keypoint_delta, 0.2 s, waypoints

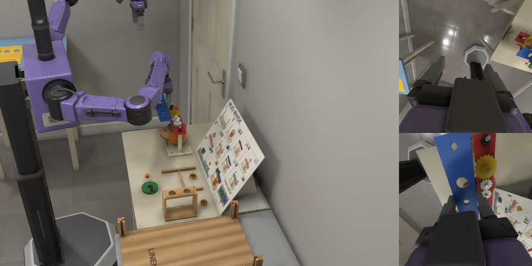R -141 1015 1657, 0 100 0, 97 0 24, 51. L -278 794 2044, 0 100 0, 35 0 -94, 94. Base. Camera 1227, 2 57 82, 100 -3 0

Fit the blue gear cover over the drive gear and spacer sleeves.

R508504507514500503486500497 L500499500 B500500500
